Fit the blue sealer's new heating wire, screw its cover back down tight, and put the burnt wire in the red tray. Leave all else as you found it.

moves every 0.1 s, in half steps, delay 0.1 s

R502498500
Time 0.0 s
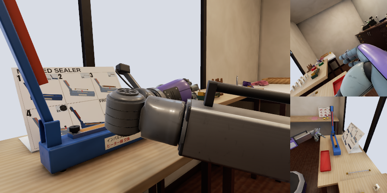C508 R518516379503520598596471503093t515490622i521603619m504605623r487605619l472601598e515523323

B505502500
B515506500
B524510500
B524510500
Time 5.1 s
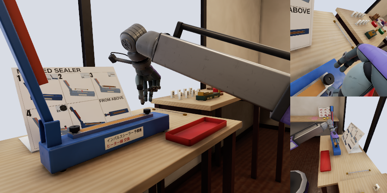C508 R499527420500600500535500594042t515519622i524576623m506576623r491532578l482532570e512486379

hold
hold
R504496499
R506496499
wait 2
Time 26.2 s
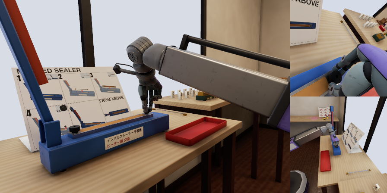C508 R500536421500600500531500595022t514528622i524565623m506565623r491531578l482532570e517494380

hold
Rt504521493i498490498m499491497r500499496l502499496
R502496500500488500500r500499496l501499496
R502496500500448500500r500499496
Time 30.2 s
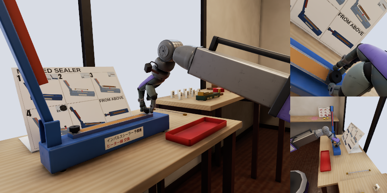C508 R500536421500600499444501583029t515525622i524569624m506569622r492531575l483531565e538495387

R500498500502612498500t500503500i500494500r500501503l499501506
R500498500502612498500t500505500i500496500m500497501
R500498498502586498500t500505500i500496500m500496501
R500496500500508498500t500500499i500499500m500496500
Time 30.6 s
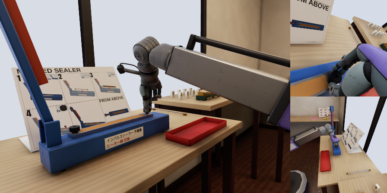C508 R500536421500600500518500598024t514528622i524565623m506567623r492532578l482532570e521494380

R502498500500432500500t502506498i499495499m500499499r500499499
R504498501500398500500t503514495i498491498m500496497r500499496l501500497
R502496498500390500500t502522492i498487497m500493496l502499496
R502496500500390500500r500499496
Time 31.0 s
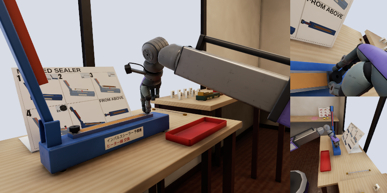C508 R500536421501600500474500596021t516529621i524565623m506564622r492531576l482532569e527495380

R504496501500388502500i498487497r500499496l502499496
R504496501500390502500t502519493r500499496l501499496
R502496500500388502500t501513496i499491498m500495498r500499498l501500498
R502496500498390502500t500503500i500498500m500499500r500500501l500500502
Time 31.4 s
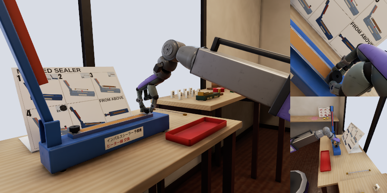C508 R500536421501600501413500549020t515530621i524565623m506564622r492530572l483530563e541495391

R502496500498416502500t500499500i500501500m500501500r500501503
R502496500498494502500r500501502
R502498498498568500500t499499500i500501500m500501500
R502498498500604500500m500501500
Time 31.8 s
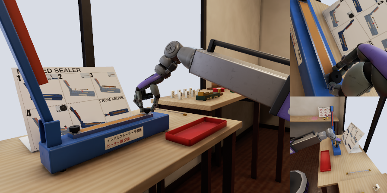C508 R500535421500600500402500519023t515528622i524566623m506565622r492531575l483531566e544494403

R502498498500610500500t500498500i500502500m500502500
R500498498500610500500i500502500m500502500
R500498500502610500500t501501499i500500499m500499499
R500498500502612498500i500499500m500499500
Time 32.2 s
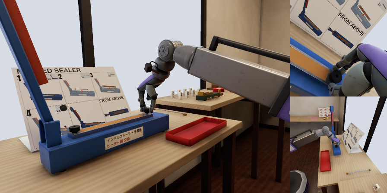C508 R500535421500600499444501583027t515526622i524568624m506568622r492531575l483531566e538495387

R500498500500612498500t500502500i499495499m500500501r499501503l499502505
R500498500500612498500t500499501m500498502
R500496500502598498500m500497501
R502496498502558498500t500501500i500499500m500501500
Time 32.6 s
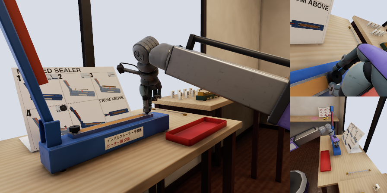C508 R500536421499600499519501598024t515527622i524565623m506566623r491532578l482532570e521494380

R502496498500522498500t501510497i499495499m500498498r500499498l501500499
Rt502518494i499491498m500494497r500499496l501499496
R502498500t501514496l502499496
R502498500500488500500t502514496i499491498r500499496l502499496
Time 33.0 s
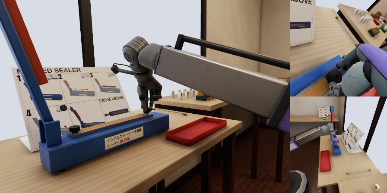C508 R500535421500600500535500594021t515529621i524564623m506565622r491531576l482532568e514494380

R502498500500456500500r500499496l502500496
R502498500500422500500r500499496l501499496
R502498500500408500500r500499496l501499496
R502498500500404502500t502516495i498490498m499494498r500499496l500499496
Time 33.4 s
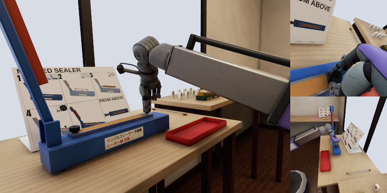C508 R500535421501600500498500600020t515529622i524564623m506564622r492530572l484531562e521494379

R502498500500404502500t502519494i498489498m499493498r500499496
R502498500500406502500t502520493i498488497r500499496
R502498500500406502500r500499496l500501498
R502498498500406502500t501513496i499492498m500496498r500500498l500501499
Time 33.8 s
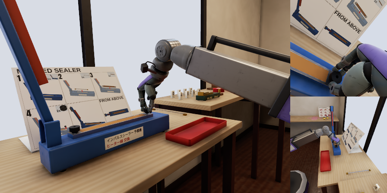C508 R500535421501600500436500577020t515529622i523563623m506563622r492529568l483530559e536494385

R502498500500404502500t500503499i500498499m500499499r500500501l500500501
R502498500500428500500t500499500i500501500m500501500l500500501
R502498500500494500500
R502498498498560500500t500499500i500501500m500502500l500500501
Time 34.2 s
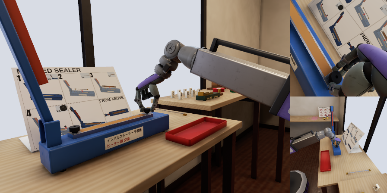C508 R500535421500600501405500531023t515527622i524565623m506564622r492529569l483530559e543494398

R502498498500590500500i500501500m500502500
R502498498502596500500t501498500i500503500m500503500
R502498498502596500500t500498500m500503500
R502498498502596500500t500501500i499500500m500501500
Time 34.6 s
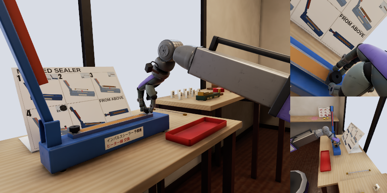C508 R500535421500600500441500580026t515526622i524567623m506567622r492529569l483530559e538495387

R502498500500596500500i499500500m500499500r500501502l500500502
R502496500500598498500t500503500i500497500m501499501r500503509l499502512
R502496500502598498500t500505500i501496500m501497501
R502496500502574498500t500505500m501497501
